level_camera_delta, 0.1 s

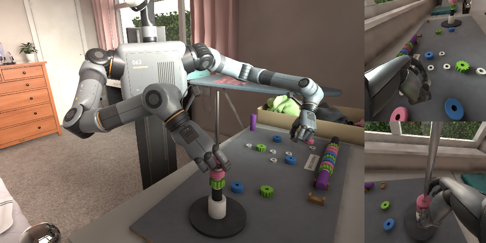R 70 313 526, 40 87 28, 39 11 -91, 23, tips 16 19 108, 26 73 109, 6 45 64, -14 43 57. L 452 439 911, -40 91 11, 5 -9 99, 7, tips 18 -28 108, 25 -61 109, 6 -44 67, -13 -41 59. Base. Camera 489, -2 34 94, 100 5 0

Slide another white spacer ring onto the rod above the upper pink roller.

R500500500500500500507t501495500i500505500m500499506r500499505 L500500500500500500497t500498499i500503499m500500500r500500500 B500500500
